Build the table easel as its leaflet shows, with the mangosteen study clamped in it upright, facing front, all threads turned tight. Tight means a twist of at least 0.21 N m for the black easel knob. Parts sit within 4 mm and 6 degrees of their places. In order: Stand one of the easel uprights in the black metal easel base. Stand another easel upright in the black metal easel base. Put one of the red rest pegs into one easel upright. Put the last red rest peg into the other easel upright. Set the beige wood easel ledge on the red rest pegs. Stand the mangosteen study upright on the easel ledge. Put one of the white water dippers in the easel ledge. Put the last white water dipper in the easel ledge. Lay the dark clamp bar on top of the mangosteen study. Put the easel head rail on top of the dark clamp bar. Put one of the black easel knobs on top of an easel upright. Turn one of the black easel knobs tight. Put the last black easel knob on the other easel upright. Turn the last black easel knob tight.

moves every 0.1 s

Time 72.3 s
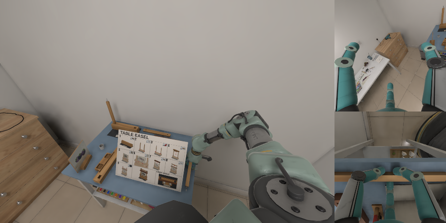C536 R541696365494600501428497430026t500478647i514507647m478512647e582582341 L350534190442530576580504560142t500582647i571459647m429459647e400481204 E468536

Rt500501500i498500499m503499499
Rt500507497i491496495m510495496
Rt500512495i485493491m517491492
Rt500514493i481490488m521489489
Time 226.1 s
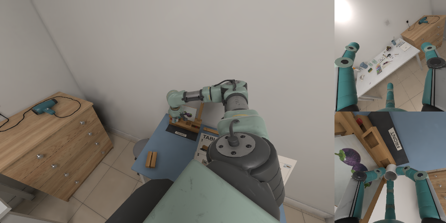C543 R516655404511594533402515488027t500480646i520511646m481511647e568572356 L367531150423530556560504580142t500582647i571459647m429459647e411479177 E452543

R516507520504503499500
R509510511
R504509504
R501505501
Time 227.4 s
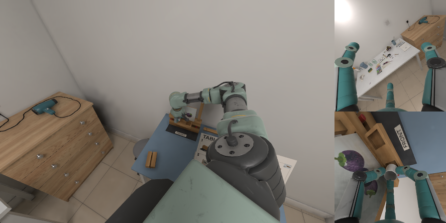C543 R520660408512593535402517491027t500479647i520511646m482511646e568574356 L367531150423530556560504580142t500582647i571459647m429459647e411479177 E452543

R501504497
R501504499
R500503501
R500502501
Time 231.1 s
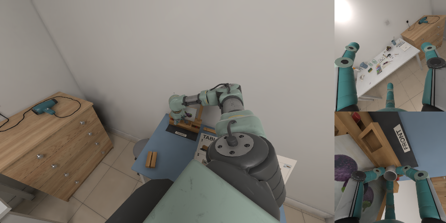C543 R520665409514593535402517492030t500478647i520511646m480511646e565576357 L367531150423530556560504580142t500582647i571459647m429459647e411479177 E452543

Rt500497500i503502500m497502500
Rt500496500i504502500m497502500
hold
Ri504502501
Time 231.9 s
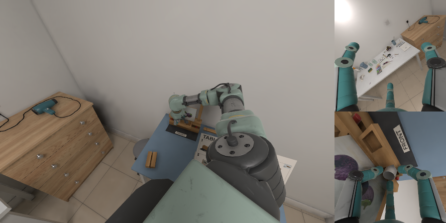C543 R520664408514593535402518491039t500473647i524514646m476513647e565575356 L367531150423530556560504580142t500582647i571459647m429459647e411479177 E452543

R497474489i499500500
R497471488
R498475490
R498484494
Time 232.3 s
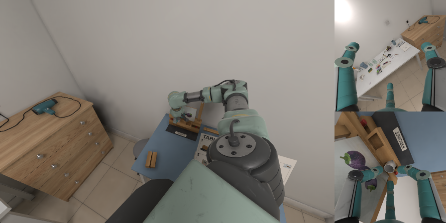C543 R519656404513593535402517491039t500473647i524514646m476513647e568572356 L367531150423530556560504580142t500582647i571459647m429459647e411479178 E452543

hold
hold
hold
hold
hold
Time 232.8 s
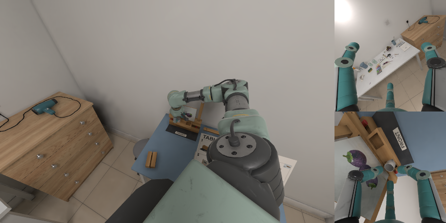C543 R518655404514593535402518492039t500473647i524514646m476513647e569571356 L367531150423530556560504580142t500582647i571459647m429459647e411479177 E452543

R502493497499499501500t500496500i503502500m497502500
R503486494498498501500
R507474489495497502500
R511467483493495502500
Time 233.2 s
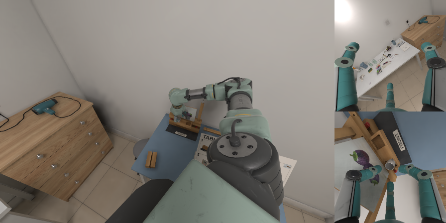C543 R520650402511594532402516489045t500469647i527515646m474515647e571569355 L367531150423530556560504580142t500582647i571459647m429459647e411479177 E452543

R520464477490493503500
R527467473488492504500
R536476472488491505500
R543487473489492505500
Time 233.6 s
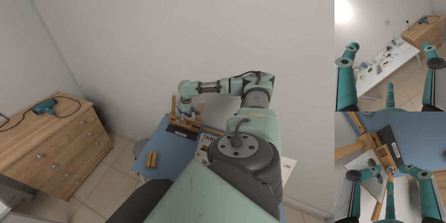C543 R529640393504598520403509478046t500469647i527515646m474515647e583560350 L367531150423530556560504580142t500582647i571459647m429459647e411479177 E452543

R549499477491492504500
R552509481494493503500
R552518486496494502500
R551524490498494502500
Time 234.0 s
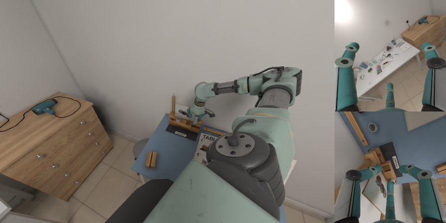C543 R546644387500599513405504469046t500469647i527515646m474515647e594552342 L367531151423530556560504580142t500582647i571459647m429459647e411479178 E452543

R550529494500495501500
R549532497502495500500
R547536499503495499500
R545538501503495498500
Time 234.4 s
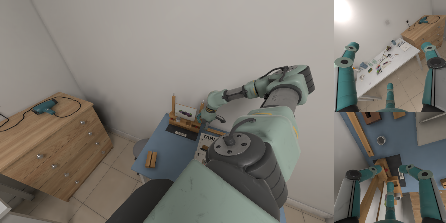C543 R562655387499599515407504464046t500469647i527515646m474515647e597550339 L367531151423530556560504580142t500582647i571459647m429459647e411479178 E452543

R541541502503495498500
R538543503504495498500
R533543503504495498500
R527540503504496498500
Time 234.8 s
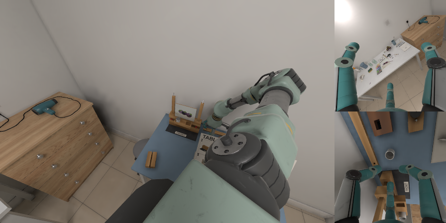C543 R575670388500598519409508458046t500469647i527515646m474515647e595554341 L367531151423530556560504580142t500582647i571459647m429459647e411479178 E452543

R519531502503497498500
R513522502
R507511500501499499500
R503504499
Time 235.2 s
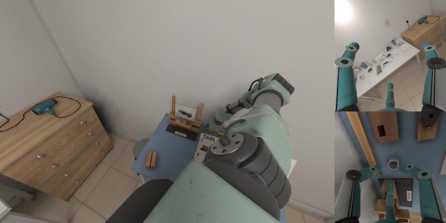C543 R579678389501598520411510456046t500469647i527515646m474515647e591560344 L367531151423530556560504580142t500582647i571459647m429459647e411479178 E452543

hold
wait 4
R499499499
hold
hold
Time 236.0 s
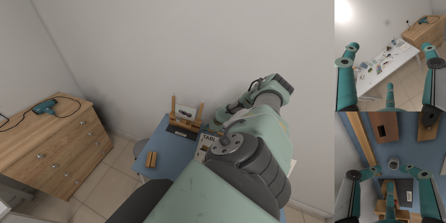C543 R579678389501598521411510456046t500469647i527515646m474515647e591560344 L367531151423530556560504580142t500582647i571459647m429459647e411479178 E452543

hold
R500504498
R500510498
R499518498
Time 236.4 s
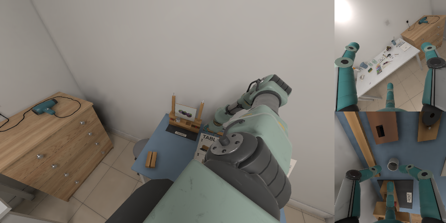C543 R579681389501598521411510456046t500469647i527515646m474515647e591561344 L367531151423530556560504580142t500582647i571459647m429459647e411479178 E452543

R498523499
R499522499
R499519499
R501513499
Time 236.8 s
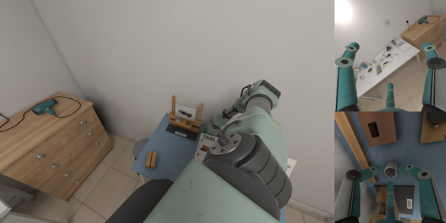C543 R578688389501598521411510456046t500469647i527515646m474515647e587567346 L367531151423530556560504580142t500582647i571459647m429459647e411479178 E452543

R501508499
R501504499
hold
R500499499
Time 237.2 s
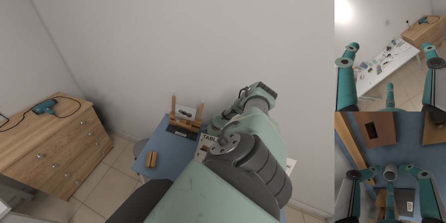C543 R578690389501598521411510456046t500469647i527515646m474515647e586569347 L367531151423530556560504580142t500582647i571459647m429459647e411479178 E452543

Rt500504500i497498500m504498500
Rt500505500i496498500m504497500
Rt500505500i496498500m504497500
Rt500505500i496498500m504497500
Rt500505500i496498500m505498500
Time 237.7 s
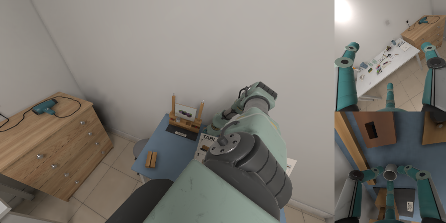C543 R578690389501598521411510456036t500475647i523513646m478512647e586569347 L367531151423530556560504580142t500582647i571459647m429459647e411479178 E452543

Rt500505500i496498500m505498500
Rt500505500i496498500m505498500
Rt500501500i499499500m501500500
Rt500503498i496497498m504497497
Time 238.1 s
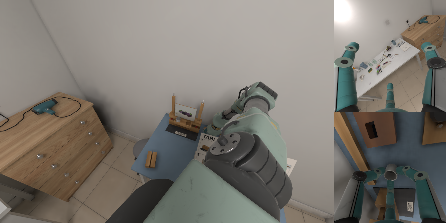C543 R578690389501598521411510456029t500478647i520512647m481511647e586569347 L367531151423530556560504580142t500582647i571459647m429459647e411479178 E452543

Rt500506497i492495496m509494495
Rt500507497
Rm508495497
hold
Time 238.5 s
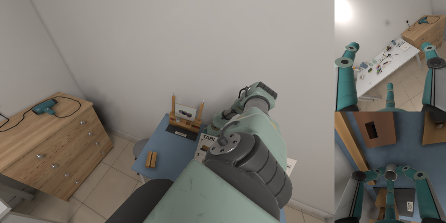C543 R578690389501598521411510456027t500479646i520511646m482510646e586569347 L367531151423530556560504580142t500582647i571459647m429459647e411479178 E452543

R500496499i492496497
R500492499
R500483499
R500476499
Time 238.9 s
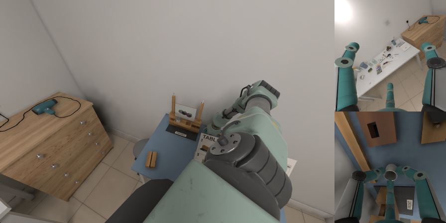C543 R578687389501598521411510456027t500479646i520511646m482510646e587568346 L367531151423530556560504580142t500582647i571459647m429459647e411479178 E452543

R500474499
R500476499
R500484498
hold
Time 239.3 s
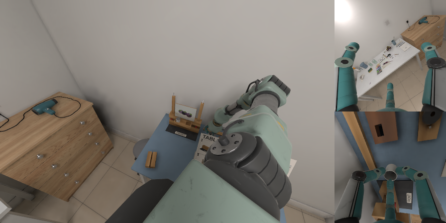C543 R578680389501598521411510456027t500479646i520511646m482510646e590562345 L367531151423530556560504580142t500582647i571459647m429459647e411479178 E452543

hold
hold
R498493500
R496485500501501499500
R490473502502501499500
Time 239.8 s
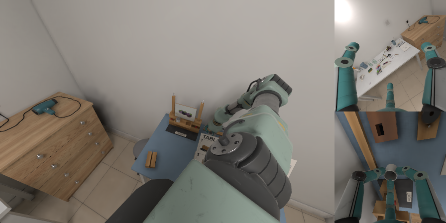C543 R578679389501598521410510457027t500479646i520511646m482510646e591560344 L367531151423530556560504580142t500582647i571459647m429459647e411479178 E452543

R483464503503501498500
R473457506503502498500
R463455509503502498500e508489493 Le500500500
R455459512504502498500
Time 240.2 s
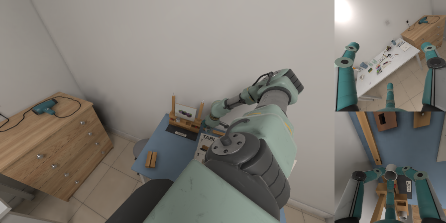C543 R570666391504597524410514459027t500479646i520511646m482511646e594554342 L367531151423530556560504580142t500582647i571459647m429459647e411479178 E452543

R450465514504502498500
R446474514504502498500
R446481514504502498500
R449488513505503498500
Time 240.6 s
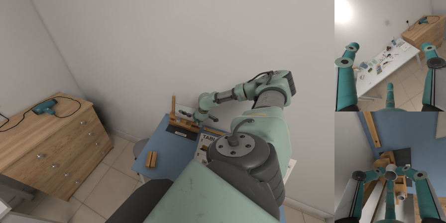C543 R552656396507596528409518462027t500479646i519511646m482511646e591557344 L367531151423530556560504580142t500582647i571459647m429459647e411479178 E452543

R455495512505503498500
R465502509
R476508506503501499500
R488510503
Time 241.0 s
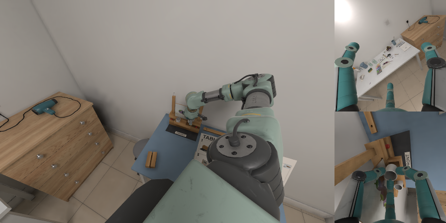C543 R539656400509594532409521465027t500479646i519511646m482511646e584562350 L367531151423530556560504580142t500582647i571459647m429459647e411479178 E452543

R495509500
R499505499
hold
hold
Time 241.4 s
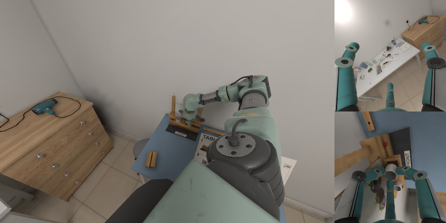C543 R537659400510594533409522465027t500479646i519511646m482510646e582564351 L367531150423530556560504580142t500582647i571459647m429459647e411479177 E452543

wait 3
R501499499
hold
hold
R501499498
R502501498
R502503497
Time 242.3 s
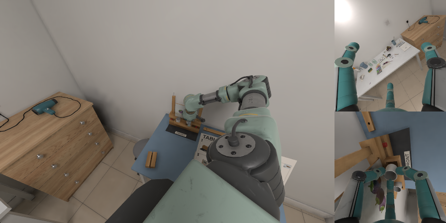C543 R538659400510594533409522465027t500479646i519511646m482510646e582564351 L367531151423530556560504580142t500582647i571459647m429459647e411479178 E452543

R502504497501500501500
R501504498
R501504500
R500503501
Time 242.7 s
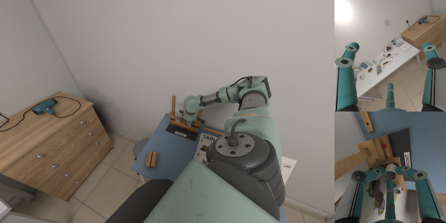C543 R538661400509594534409521465027t500479646i519511646m482510646e582564350 L367531151423530556560504580142t500582647i571459647m429459647e411479178 E452543

R500502501
R499501500
R500501500
R499501500
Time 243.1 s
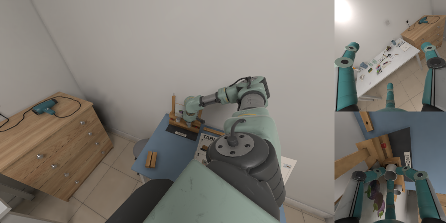C543 R538662401509594534409521465027t500479646i519511646m482510646e581565351 L367531151423530556560504580142t500582647i571459647m429459647e411479178 E452543

R500501501
R500502500
R501503499
R501504498
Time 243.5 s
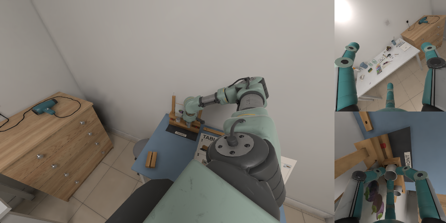C543 R538664401509594534409521465027t500479646i519511646m482511646e581566351 L367531151423530556560504580142t500582647i571459647m429459647e411479178 E452543

R501504499
R501503499
hold
hold
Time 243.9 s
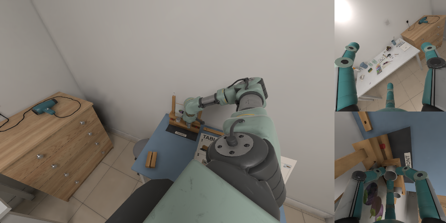C543 R538665401509594534409521465027t500479646i519511646m482510646e580566351 L367531151423530556560504580142t500582647i571459647m429459647e411479177 E452543

hold
Rt500505499i494497498m506497498
Rt500502499i498499499m502499499
Rt500499500i501500500m499500500
Rt500498500i502501500m498501500
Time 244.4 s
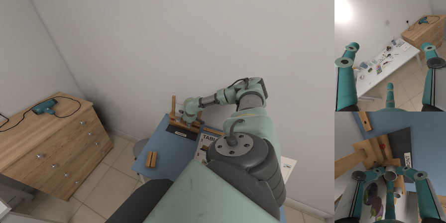C543 R538665401509594534409521465029t500478647i520512646m480511647e580566351 L367531150423530556560504580142t500582647i571459647m429459647e411479177 E452543

Rt500497500i503502500m498502500
Rt500496500i504502500m497502500
R500499499i502501500
hold
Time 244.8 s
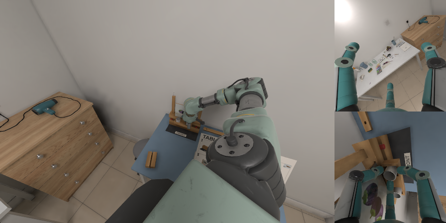C543 R538665401509594534409521465036t500474647i522513646m477513647e580566351 L367531151423530556560504580142t500582647i571459647m429459647e411479178 E452543

R500498499
R500495498
R499491496i502501501
R498481493i501501500
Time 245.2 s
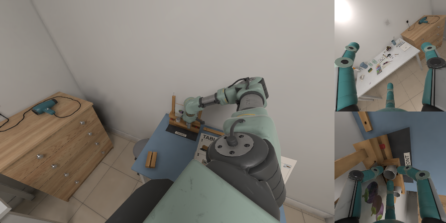C543 R538664400509594534409521465037t500473647i523513647m477513647e580566351 L367531151423530556560504580142t500582647i571459647m429459647e411479177 E452543

R498473490t500499500m499501500
R498471489
R499474490
R498483493
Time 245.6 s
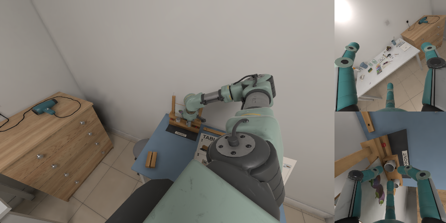C543 R537655397509594534409521465039t500473647i523514646m476514647e584562349 L367531151423530556560504580142t500582647i571459647m429459647e411479178 E452543

hold
R500497499
hold
hold
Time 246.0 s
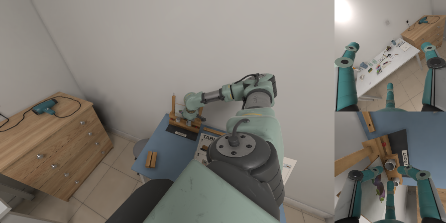C543 R537654397509594534409521465039t500473647i523514646m476514647e585561349 L367531151423530556560504580142t500582647i571459647m429459647e411479178 E452543

hold
hold
R499498497498499499500t500492500i508504501m493504500
R497498496496497499500t500483500i515508501m486508500
R494498494492494497500t500476500i521512500m479512500
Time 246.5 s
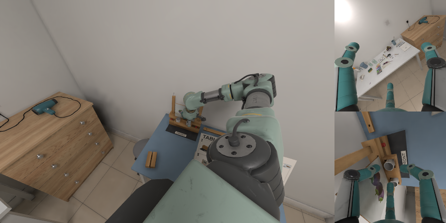C543 R536654396509595531409521463059t500461647i532519647m468519647e584561349 L367531151423530556560504580142t500582647i571459647m429459647e411479178 E452543

R491497492489492496500t500474500i523513500m477513500
R489497490486490494500
R488496489484489494500m490506499
R487496488482488493500
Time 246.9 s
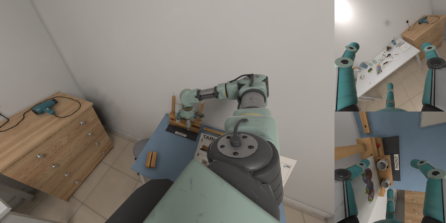C543 R533653393513598517416520450103t500440647i551529647m449530647e581563351 L367531151423530556560504580142t500582647i571459647m429459647e411479178 E452543

R487495487482488493500
R487495487482487492500
R487493487483488491500e473504513
R487491486484488490500e471504513
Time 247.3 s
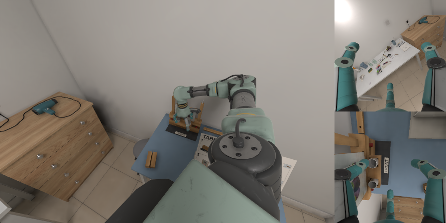C543 R529652388521598498426515434105t500440647i552530647m448530646e573566355 L367531150423530556560504580142t500582647i571459647m429459647e411479177 E452543

R487488485485489489500
R488483484486490488500
R489478483487492486500
R492470481491494484500
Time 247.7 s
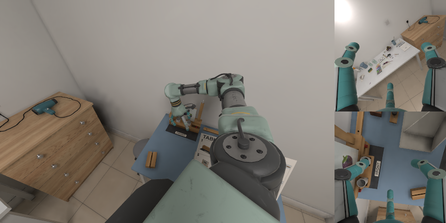C543 R525646382536592486436513424105t500440647i552530647m448530646e563566359 L367531150423530556560504580142t500582647i571459647m429459647e411479177 E452543

R496463480494497483500
R505456479500501484500
R515452478504505486500
R527453479509509491500
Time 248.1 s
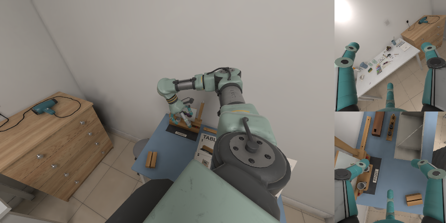C543 R528631375552585486439525425105t500440647i552530647m447530646e560561361 L367531150423530556560504580142t500582647i571459647m429459647e412479177 E452543

R537457480511512496500
R546465483512514502500
R552473485512514507500
R556482487511513511500
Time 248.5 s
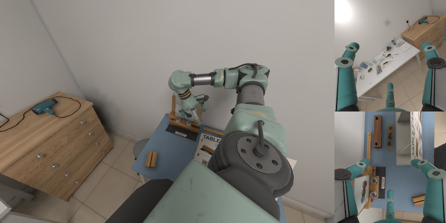C543 R543620370547588491427532440105t500440647i552530647m447530646e577555354 L367531150423530556560504580142t500582647i571459647m429459647e412479177 E452543

R559489489510513513500
R561496491508511514500
R562502493507510516500e563513435
R562508494507509516500e555523432
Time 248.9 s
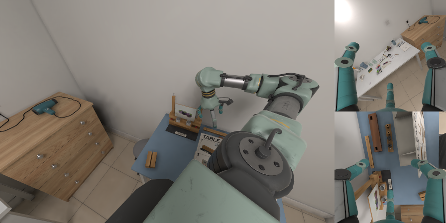C543 R563619368529595494415523453105t500440647i552530647m447530646e601556335 L367531151423530556560504580142t500582647i571459647m429459647e411479178 E452543

R562514495506509516500
R561519496505508515500
R560524497504508514500e525540441
R559529498504507513500e516544447
